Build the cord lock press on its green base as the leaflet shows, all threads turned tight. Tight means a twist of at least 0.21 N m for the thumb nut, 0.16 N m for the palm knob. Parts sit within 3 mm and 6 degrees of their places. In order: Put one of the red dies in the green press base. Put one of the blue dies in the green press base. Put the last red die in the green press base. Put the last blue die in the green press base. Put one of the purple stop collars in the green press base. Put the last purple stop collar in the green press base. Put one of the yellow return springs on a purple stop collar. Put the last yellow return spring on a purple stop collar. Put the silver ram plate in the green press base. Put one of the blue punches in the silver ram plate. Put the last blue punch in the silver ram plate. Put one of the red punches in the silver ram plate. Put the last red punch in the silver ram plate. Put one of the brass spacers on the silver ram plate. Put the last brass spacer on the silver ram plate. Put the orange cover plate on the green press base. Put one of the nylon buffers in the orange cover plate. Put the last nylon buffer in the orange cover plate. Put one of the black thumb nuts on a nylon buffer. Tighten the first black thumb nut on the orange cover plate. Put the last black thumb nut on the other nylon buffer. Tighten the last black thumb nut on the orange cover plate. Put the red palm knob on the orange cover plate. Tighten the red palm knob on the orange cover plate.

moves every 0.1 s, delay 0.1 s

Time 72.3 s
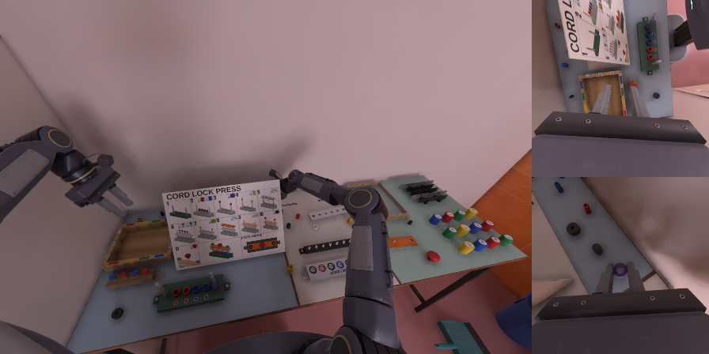C540 R501672417437574523534500594022e572602340 L398611346534594499497500400031e396558270

R541470469500498501500e540474474
R541478464499497501500
R540484460499497500500
R540489457500497500500
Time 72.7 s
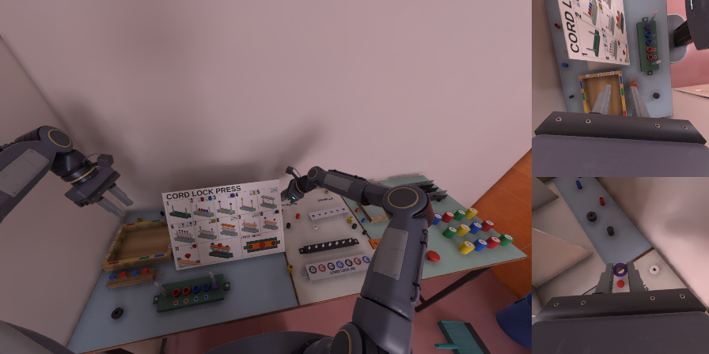C540 R517661404437574522532500595022e588590329 L398611346534594499497500400031e396558270

R539491455500497500500
R536492452499496500500
R528492450499496501500
R513491446500496501500
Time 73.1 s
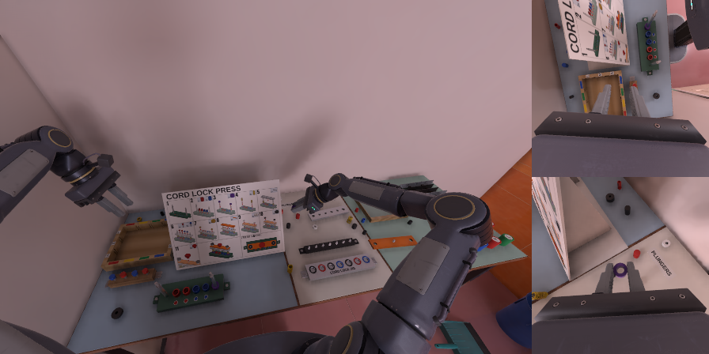C540 R532657386436575519528500596022e602582314 L398611346534594499497500400031e396558270

R495490445500496500500
R476490450500496500500
R463491455500496500500
R456492460500497500500
